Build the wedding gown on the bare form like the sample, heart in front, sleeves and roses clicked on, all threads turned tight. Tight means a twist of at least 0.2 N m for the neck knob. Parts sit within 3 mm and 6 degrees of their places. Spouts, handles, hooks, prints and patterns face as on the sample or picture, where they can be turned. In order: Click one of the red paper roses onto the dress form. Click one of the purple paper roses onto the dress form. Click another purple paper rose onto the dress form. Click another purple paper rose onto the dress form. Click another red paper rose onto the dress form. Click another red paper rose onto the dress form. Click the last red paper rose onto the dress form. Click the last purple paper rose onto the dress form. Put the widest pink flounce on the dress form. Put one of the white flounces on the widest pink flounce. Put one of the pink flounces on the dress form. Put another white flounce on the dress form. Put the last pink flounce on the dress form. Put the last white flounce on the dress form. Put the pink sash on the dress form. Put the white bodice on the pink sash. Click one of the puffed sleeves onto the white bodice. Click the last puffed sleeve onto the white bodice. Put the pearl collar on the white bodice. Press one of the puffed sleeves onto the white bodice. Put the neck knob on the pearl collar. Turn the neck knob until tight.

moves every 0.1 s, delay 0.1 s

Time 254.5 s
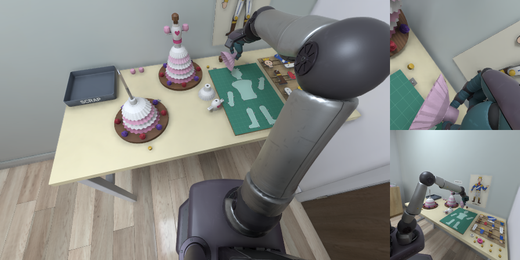C559 R547611408520596519457491590010t515529624i515562625m507545563r490543556l478542551e550536291

R519499501505514482500
R518500502505514481500
R519502502504514481500
R519503503503514481500
R519503503503514481500
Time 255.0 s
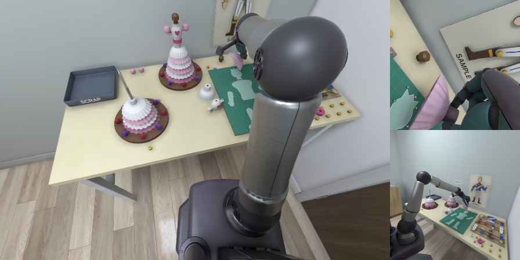C559 R556611409548586518474494596010t515529624i515562625m507545563r490543556l478542551e535536291

R519505503502514481500
R519506503501514480500
R519507504501514480500
R519508504500514480500
R518510504499513481500
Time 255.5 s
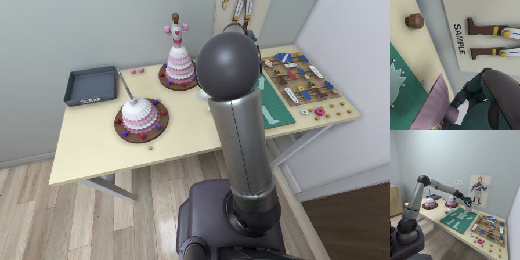C559 R565613411573568507493497600010t515529624i515562625m507545563r490543556l478542551e515543298

R518512504498513481500
R517515504498513481500
R514516504497513482500
R510517503497511484500
R508516502498508488500
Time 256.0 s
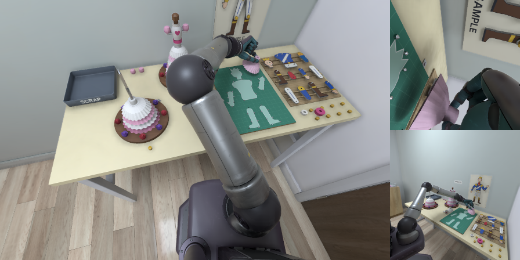C559 R573618412588546490512499599010t515529624i515562625m507545563r490543556l478542551e500560309

R506515501498505492500
R504510500
hold
hold
hold
